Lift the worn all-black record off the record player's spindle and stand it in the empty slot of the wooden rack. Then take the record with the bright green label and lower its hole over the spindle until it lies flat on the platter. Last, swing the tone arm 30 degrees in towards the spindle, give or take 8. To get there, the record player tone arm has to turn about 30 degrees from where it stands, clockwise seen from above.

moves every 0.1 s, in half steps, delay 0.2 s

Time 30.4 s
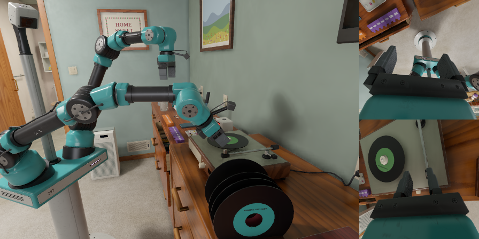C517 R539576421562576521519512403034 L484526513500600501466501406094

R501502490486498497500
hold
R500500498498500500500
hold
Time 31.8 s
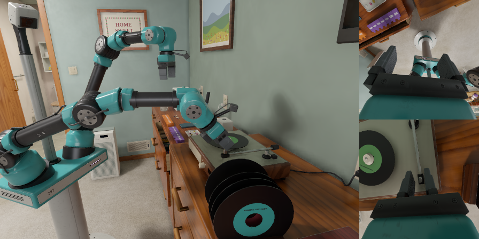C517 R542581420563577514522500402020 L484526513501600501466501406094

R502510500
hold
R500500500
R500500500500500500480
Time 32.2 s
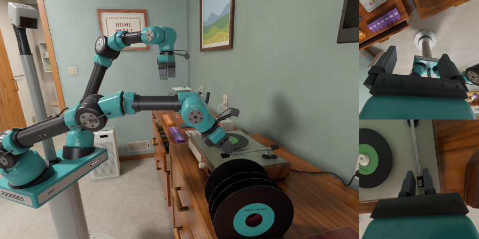C517 R543583420563577514522500402020 L484526513500600501466501406094

hold
hold
hold
hold
hold
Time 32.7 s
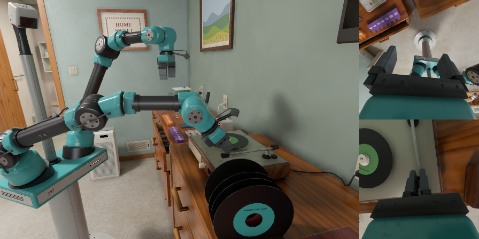C517 R543583420563577514522500403008 L484526513500600501466501406094

R498500504500504500500
R497500512500510500500
R496500518500514500500
R496500524500516500500
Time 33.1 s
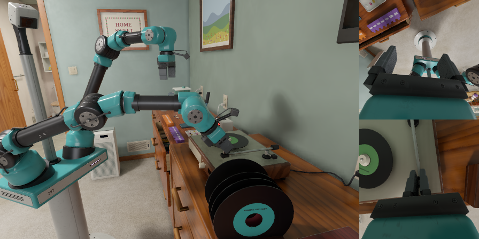C517 R543583421563577512519500402008 L484526513500600501466501406094

R496500526500518500500
R499500528500518500500
R498500526500518500500
R500500526500518500500
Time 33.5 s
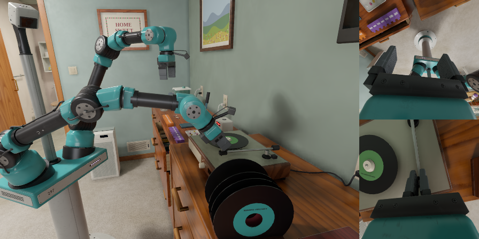C517 R542583427564577504506500400008 L484526513500600501466501406094

R500500526500518500500
R503500528500518500500
R502500526500518500500
R505500528500518500500
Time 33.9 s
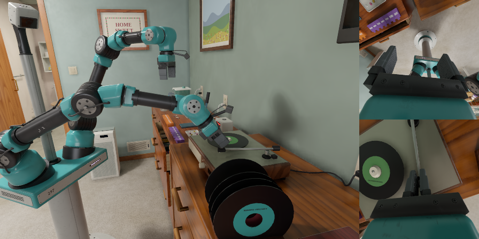C517 R542583432564577494491500400008 L484526513500600501466501406094

R505500528500518500500
R506500526500518500500
R506500524500516500500
R506500520500512500500
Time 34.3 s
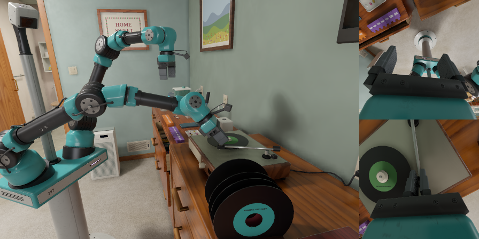C517 R543583438562577485477500403008 L484526513500600501466501406094

R503500512500508498500
hold
hold
hold
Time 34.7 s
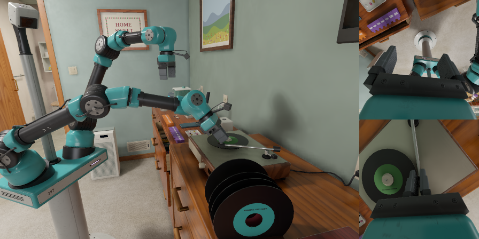C517 R544583441561576481470500405008 L484526513500600501466501406094

R500500500500500500518
hold
hold
hold
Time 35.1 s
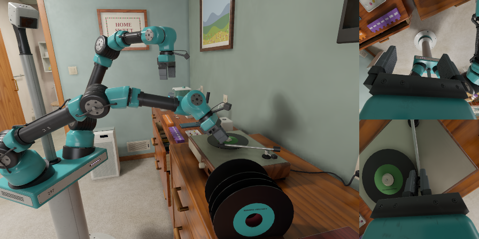C517 R544583441562576481470500405018 L484526513500600501466501406094

R500500500
hold
R500492500500500500506
R500478500
R494462503500500500520
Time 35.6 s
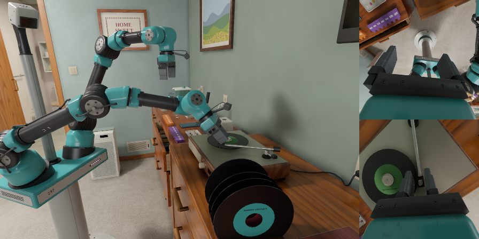C517 R544583441562576481470500405027 L484526513500600501466501406094

R486450505
R473440509500500500530
R455438514
R445442515500500500532
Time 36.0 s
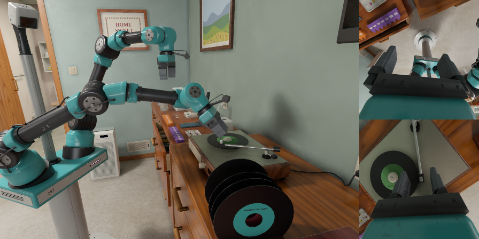C517 R541573442562576481470500405056 L484526513500600501466501406094

R449450515
R461462512500500502520
R473476509
R482486506
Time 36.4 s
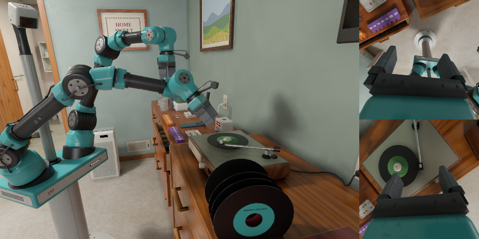C517 R530562445562576481470500405092 L484526513500600501466501406094

hold
hold
hold
hold
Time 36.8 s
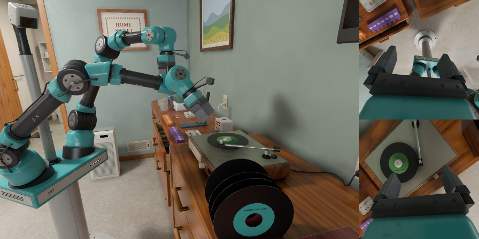C517 R528560446561577481470500405094 L484526513500600501466501406094

hold
hold
hold
hold
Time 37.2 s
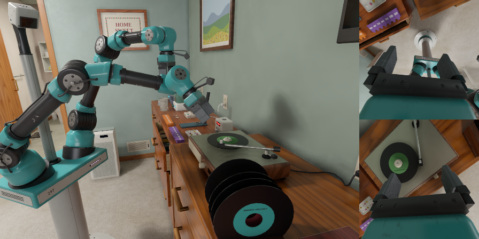C517 R528560446561577481470500405094 L484526513500600501466501406094

hold
hold
hold
hold
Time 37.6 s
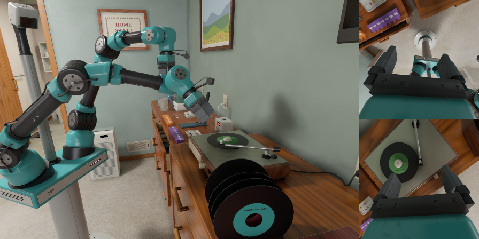C517 R528560446561577481470500405094 L484526513500600501466501406094

done
